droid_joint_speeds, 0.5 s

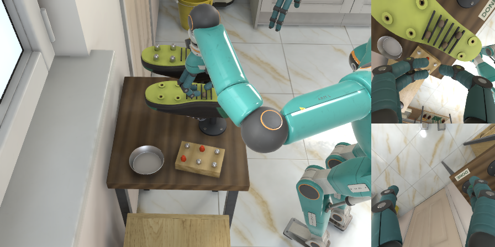R joints 115 44 -65 104 103 -99 -2, 422 -15 259, 0 0 -100, 0 100 0, 126, tips 0 -75 146, 12 74 147, -12 74 147. L joints 67 86 -29 103 -85 104 -84, 463 389 211, -1 0 -100, -48 -88 1, 16, tips 0 18 130, 12 -15 131, -12 -15 131. Torso joints 425. Base. Camera 49 1008 971, 38 -51 -77, -79 -61 1

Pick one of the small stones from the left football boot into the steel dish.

[0.00, -0.02, -0.01, -0.04, -0.01, 0.00, -0.03, 0.00, 0.000, 0.000, 0.000, 0.000, 0.000, 0.000, 0.000, 0.000, 0.000, 0.01, -0.02, -0.01, -0.04, -0.02, 0.01, -0.02, 0.88, 0.000, 0.000, 0.000, 0.000, 0.000, 0.000, 0.000, 0.000, 0.000, 0.000, 0.055, 0.027, -0.119]
